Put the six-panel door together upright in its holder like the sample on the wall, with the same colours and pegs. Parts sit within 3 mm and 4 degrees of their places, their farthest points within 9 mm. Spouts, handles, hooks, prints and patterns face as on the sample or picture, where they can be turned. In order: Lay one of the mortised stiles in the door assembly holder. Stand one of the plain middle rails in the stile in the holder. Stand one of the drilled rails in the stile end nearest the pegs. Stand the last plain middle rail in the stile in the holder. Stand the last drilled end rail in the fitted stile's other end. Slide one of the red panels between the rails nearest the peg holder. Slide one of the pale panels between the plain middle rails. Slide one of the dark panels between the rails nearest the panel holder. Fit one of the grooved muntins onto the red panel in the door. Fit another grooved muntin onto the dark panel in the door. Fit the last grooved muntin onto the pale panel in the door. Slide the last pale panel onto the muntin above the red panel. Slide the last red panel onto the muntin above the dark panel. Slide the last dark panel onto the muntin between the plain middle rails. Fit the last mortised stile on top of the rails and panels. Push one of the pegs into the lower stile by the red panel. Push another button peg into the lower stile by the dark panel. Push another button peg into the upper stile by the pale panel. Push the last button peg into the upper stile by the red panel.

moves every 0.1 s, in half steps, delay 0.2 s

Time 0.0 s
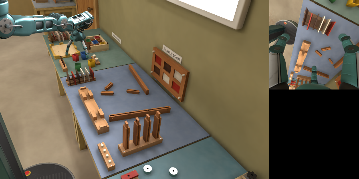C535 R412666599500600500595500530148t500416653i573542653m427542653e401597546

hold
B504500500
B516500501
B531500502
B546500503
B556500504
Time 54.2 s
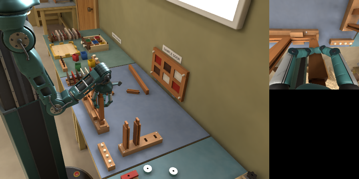C535 R464689487493599489496488401012t500494646i507504646m475514653e414660451

R501534498
R499534497
R499526497
hold
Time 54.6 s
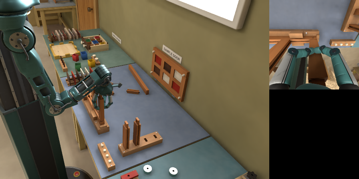C535 R464693487493599489496488401012t500494646i507504646m475514653e413660450

hold
R501520498
R501526498
R501530498
R499530497t500511493i483490487
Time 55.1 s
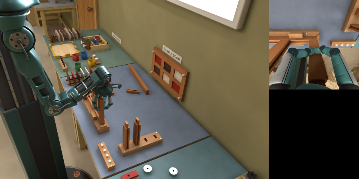C535 R464694487493599489496488401011t500495645i507504646m475514653e413661450

R499530497
hold
R501530498
Rt500511494
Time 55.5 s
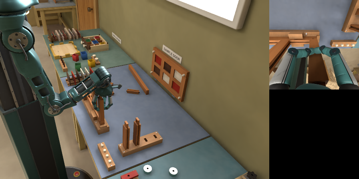C535 R464694487494599489496489401011t500495645i506504645m475515653e413660450

hold
hold
R499524497t500508495i486492490m536479478
R499516497t500493502i501500500m520488490
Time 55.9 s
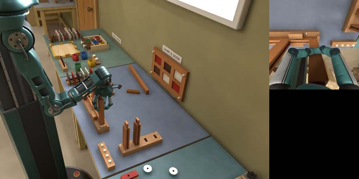C535 R464694487493599489496489401011t500495645i506504645m475515653e413660450

R499506497t500477506i519511506m501500498
R501496498t500471507i525515507m493504499
R503486499t500471505i527516506m492505499
R503476499t500485502i514508503m492505500
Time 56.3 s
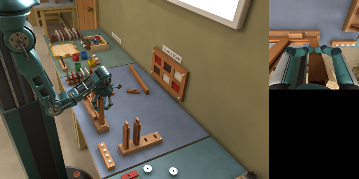C535 R464694487492599488496488401026t500482649i514508648m475515653e413661450

R498460499t500495500i505503501m497502500
R499448497t500501500
R504450484501502494500i499499500m501499500
R513460466504504488500
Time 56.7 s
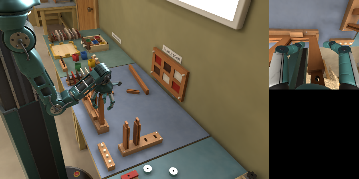C535 R464688487493599489496488401060t500462652i533519653m467519652e414660451

R534476445503504481500
R558488433499504479500
R578500429496502482500
R590506431491498487500
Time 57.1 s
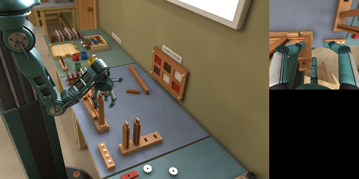C535 R469681479503599490493491401058t500463652i532519653m468519652e415660450

R594512429488496492500
R590518427486498497500
R574528423486500502500
R559536422487502504500
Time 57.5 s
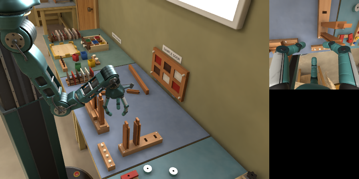C535 R487682464511598485493485401057t500463652i532519653m468519652e423658447

R542540434491504504500
R530538454494504504500
R515530479
R507522495
